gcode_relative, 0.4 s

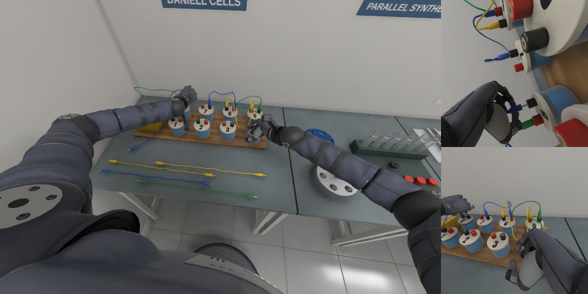R 591 91 112, -11 66 -74, 99 17 0, 9, tips 18 30 106, 18 64 107, 7 44 74, -10 41 66, -21 39 59. L 709 444 127, 51 74 -43, -82 57 0, 2, tips 18 -34 106, 18 -57 108, 6 -45 63, -10 -43 57, -22 -41 51. Base. Camera 120 26 644, 56 21 -80, 35 -94 0

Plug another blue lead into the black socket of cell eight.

T1 G91 G1 X0.0 Y0.0 Z0.0 A0.0 B0.0 C0.0 S9.2
T2 G91 G1 X-0.7 Y0.0 Z-1.7 A0.0 B0.0 C0.0 S0.0
